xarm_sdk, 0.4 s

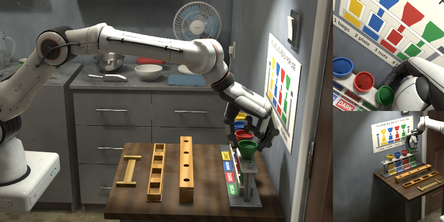R 839 -43 167, 0 2 -100, 100 9 0, 49, tips 21 31 177, 34 102 178, 9 102 178, -15 60 82, -31 59 74. Base. Camera 754 -1206 694, -12 93 -35, 99 13 1
arm.set_servo_cartesian([838.5, -43.2, 166.7, 179.7, -1.0, 95.2])
arm.set_gripper_position(308)
arm.move_thumb(21.3, 31.2, 176.6)
arm.move_index(33.9, 101.7, 178.3)
arm.move_middle(9.0, 101.9, 177.7)
arm.move_ring(-14.5, 59.9, 81.7)
arm.move_little(-30.8, 58.7, 74.2)
base.move(0.0, 0.0, 0.0)

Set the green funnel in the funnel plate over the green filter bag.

arm.set_servo_cartesian([838.6, -43.3, 166.7, 179.6, -0.9, 95.2])
arm.set_gripper_position(314)
arm.move_thumb(21.3, 30.1, 176.6)
arm.move_index(33.9, 102.8, 178.3)
arm.move_middle(9.1, 103.1, 177.8)
arm.move_ring(-14.7, 60.2, 81.2)
arm.move_little(-30.3, 58.6, 74.2)
